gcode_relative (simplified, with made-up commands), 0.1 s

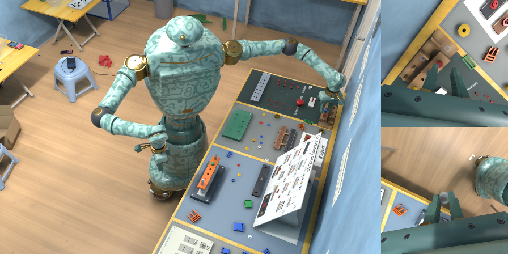R 531 -231 139, 0 0 -100, -100 -7 0, 18. L 353 708 82, 0 0 -100, -16 -99 0, 26. Base. Camera 1547 -378 1479, -66 19 -73, 27 96 1

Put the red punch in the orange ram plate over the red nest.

T1 G91 G1 X0.0 Y0.0 Z0.0 A0.0 B0.0 C0.0 S0.0
T2 G91 G1 X-1.2 Y3.5 Z-2.3
